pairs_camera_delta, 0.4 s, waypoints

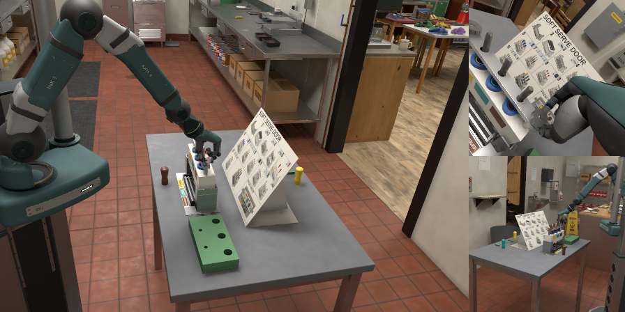R -89 16 1323, -7 87 49, 87 -19 46, 7, tips 5 31 123, 17 62 124, 7 44 71. Base. Camera 1714, 7 -87 -49

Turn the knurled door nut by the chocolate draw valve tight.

position x=-1 y=-1 z=+0 rotation rx=+0.0 ry=+0.1 rz=+0.1 grip=+13 thumb thumb_x=+5 thumb_y=-9 thumb_z=+2 index index_x=+3 index_y=+8 index_z=+1 middle middle_x=+0 middle_y=+0 middle_z=+0 | base forward=+0 left=+0 turn_left=+0.1
